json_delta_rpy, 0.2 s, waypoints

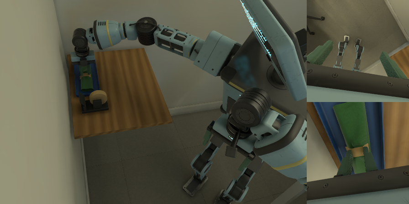R 307 -811 47, 0 0 -100, -82 57 0, 25. L 432 -8 335, 0 0 -100, 0 -100 0, 110. Base. Camera 891 35 963, -55 -37 -74, -64 76 10

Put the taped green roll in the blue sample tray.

{"right": {"position": {"x": -0.1, "y": -0.2, "z": 0.1}, "rotation": {"roll": -0.1, "pitch": 0.0, "yaw": 0.0}, "grip": 0.20}, "left": {"position": {"x": -0.1, "y": 0.2, "z": 0.2}}}
